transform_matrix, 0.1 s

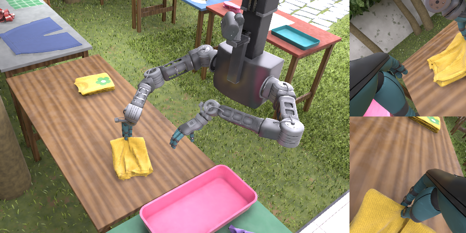R 626 -272 92, 19 14 -97, -48 -85 -21, 0, tips 15 40 125, 22 54 127, 2 50 125, -13 47 122. L 532 41 221, 16 -5 -99, -93 33 -17, 96, tips 15 10 124, 21 -104 124, 4 -105 125, -13 -105 121. Base. Camera 1449 777 1335, -58 -51 -63, -69 72 6
right matrix: 0.857 -0.480 0.187 0.626 -0.507 -0.851 0.139 -0.272 0.092 -0.214 -0.973 0.092; gripper: 0.000; thumb: 0.015 0.040 0.125; index: 0.022 0.054 0.127; middle: 0.002 0.050 0.125; ring: -0.013 0.047 0.122
left matrix: -0.332 -0.930 0.158 0.532 -0.943 0.327 -0.054 0.041 -0.001 -0.167 -0.986 0.221; gripper: 0.096; thumb: 0.015 0.010 0.124; index: 0.021 -0.104 0.124; middle: 0.004 -0.105 0.125; ring: -0.013 -0.105 0.121
base: 0.000 0.000 0.000

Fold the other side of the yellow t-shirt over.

right matrix: 0.862 -0.473 0.184 0.627 -0.499 -0.855 0.141 -0.269 0.090 -0.214 -0.973 0.105; thumb: 0.021 0.084 0.099; index: 0.018 0.025 0.111; middle: 0.006 0.037 0.118
left ring: -0.013 -0.104 0.121
